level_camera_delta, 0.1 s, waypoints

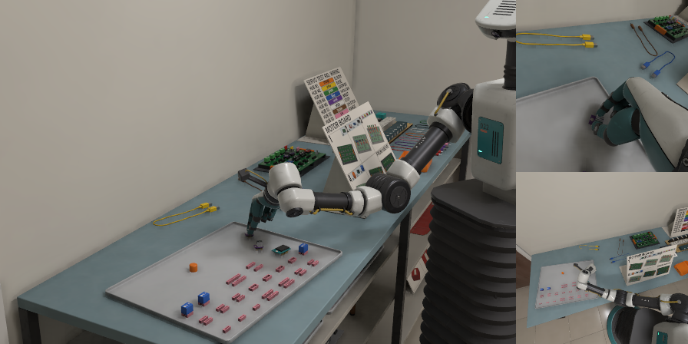R -21 692 1588, -34 94 -3, -9 0 100, 1, tips 15 35 124, 16 58 125, 6 43 72, -10 40 63, -21 40 57. Base. Camera 722, 0 31 95, 100 0 0

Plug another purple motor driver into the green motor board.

R500500500500501500500t501513496i502488495m500500498r500500498l500500499 B501501500
